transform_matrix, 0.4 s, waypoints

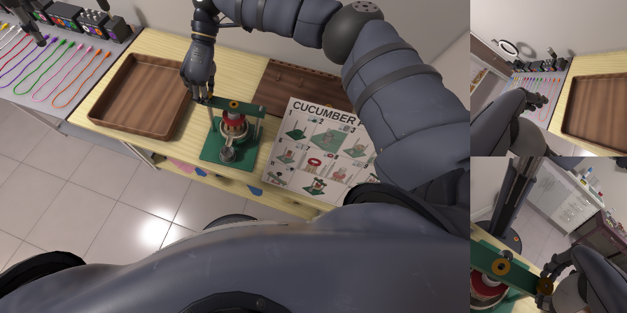R 507 -14 211, -1 1 -100, -85 52 1, 23, tips 17 25 124, 24 62 126, 6 63 125, -10 40 66, -22 39 59. L 552 270 430, 1 0 -100, -97 -26 0, 96, tips 15 12 123, 21 -106 124, 4 -106 125, -13 -107 122, -28 -104 102. Base. Head -12 66. Camera 109 -11 654, 40 -9 -91, -21 -98 0
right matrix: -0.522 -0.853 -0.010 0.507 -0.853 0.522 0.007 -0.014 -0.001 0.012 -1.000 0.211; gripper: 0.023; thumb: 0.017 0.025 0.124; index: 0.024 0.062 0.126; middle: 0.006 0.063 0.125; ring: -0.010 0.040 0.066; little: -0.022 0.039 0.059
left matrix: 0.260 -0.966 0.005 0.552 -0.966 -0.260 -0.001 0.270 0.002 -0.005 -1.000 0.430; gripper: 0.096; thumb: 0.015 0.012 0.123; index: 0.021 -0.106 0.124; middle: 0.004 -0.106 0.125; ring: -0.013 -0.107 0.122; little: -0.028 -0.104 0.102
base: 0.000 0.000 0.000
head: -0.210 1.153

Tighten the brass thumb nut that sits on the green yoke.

right matrix: -0.612 -0.791 0.001 0.508 -0.791 0.612 -0.003 -0.014 0.001 -0.003 -1.000 0.212; gripper: 0.006; thumb: 0.016 0.048 0.118; index: 0.022 0.053 0.123; middle: 0.006 0.054 0.122; ring: -0.010 0.040 0.060; little: -0.020 0.040 0.055
left matrix: 0.260 -0.966 0.005 0.552 -0.966 -0.260 -0.001 0.269 0.002 -0.005 -1.000 0.430
